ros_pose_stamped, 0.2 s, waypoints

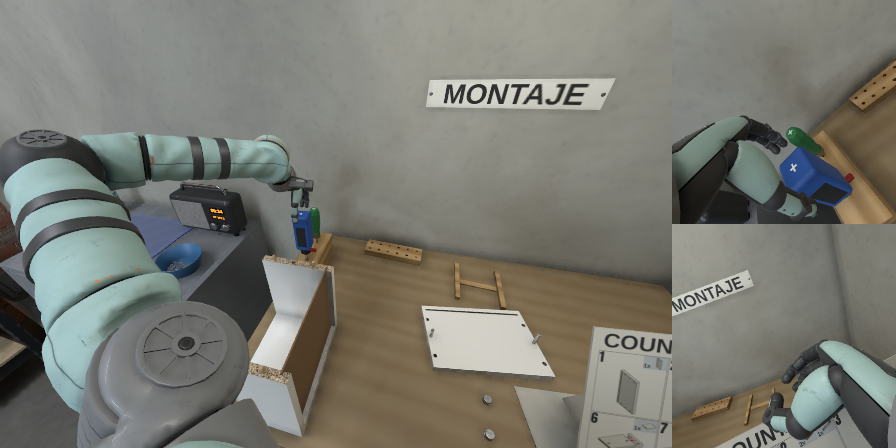R 524 -115 320, -1 91 -42, 100 1 0, 8, tips 15 25 91, 15 54 91, 5 37 62. L 398 560 236, 0 0 -100, -81 -58 0, 66, tips 13 0 105, 17 -78 106, 3 -79 105. Base. Head 47 32. Camera 81 66 590, 55 62 -57, 73 -68 -4
right_pose: {position: {x: 0.5240, y: -0.1151, z: 0.3199}, orientation: {x: -0.593, y: -0.600, z: -0.377, w: 0.382}}
right_gripper: {position: 0.0077}
right_thumb: {thumb_x: 0.0151, thumb_y: 0.0250, thumb_z: 0.0909}
right_index: {index_x: 0.0147, index_y: 0.0537, index_z: 0.0914}
right_middle: {middle_x: 0.0055, middle_y: 0.0368, middle_z: 0.0623}
left_pose: {position: {x: 0.3983, y: 0.5599, z: 0.2361}, orientation: {x: 0.890, y: -0.456, z: -0.001, w: 0.001}}
left_gripper: {position: 0.0656}
left_thumb: {thumb_x: 0.0126, thumb_y: -0.0002, thumb_z: 0.1047}
left_index: {index_x: 0.0172, index_y: -0.0783, index_z: 0.1056}
left_middle: {middle_x: 0.0033, middle_y: -0.0786, middle_z: 0.1053}
base: {forward: 0.0000, left: 0.0000, turn_left: 0.000}
head: {pan: 0.820, tilt: 0.566}

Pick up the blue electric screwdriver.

right_pose: {position: {x: 0.5240, y: -0.1148, z: 0.3199}, orientation: {x: -0.593, y: -0.600, z: -0.378, w: 0.382}}
right_gripper: {position: 0.0078}
right_thumb: {thumb_x: 0.0150, thumb_y: 0.0245, thumb_z: 0.0909}
right_index: {index_x: 0.0151, index_y: 0.0536, index_z: 0.0914}
right_middle: {middle_x: 0.0054, middle_y: 0.0369, middle_z: 0.0625}
left_pose: {position: {x: 0.3998, y: 0.5609, z: 0.2156}, orientation: {x: 0.888, y: -0.459, z: 0.000, w: 0.001}}
left_gripper: {position: 0.0660}
left_thumb: {thumb_x: 0.0129, thumb_y: -0.0003, thumb_z: 0.1045}
left_index: {index_x: 0.0173, index_y: -0.0781, index_z: 0.1057}
